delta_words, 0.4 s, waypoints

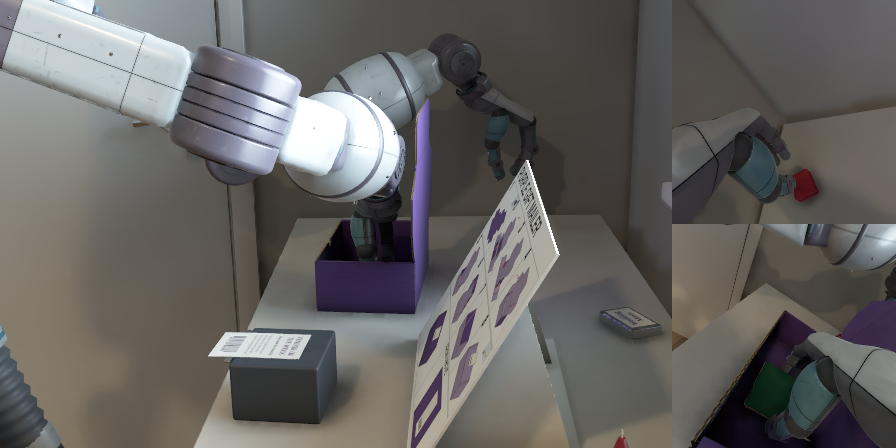R 44 515 1499, 0 100 -1, 18 1 98, 80, tips 22 8 153, 30 108 155, 6 109 155. L 325 415 1818, 0 100 0, -90 0 -44, 26, tips 21 -34 153, 30 -81 155, 6 -81 154. Base. Camera 543, -1 27 96, 100 4 0

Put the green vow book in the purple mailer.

R down 5 tipaway 0 close 11t500504500i500497500m500499500 L right 0 open 1t500500500i500500500m500500500 B500500500
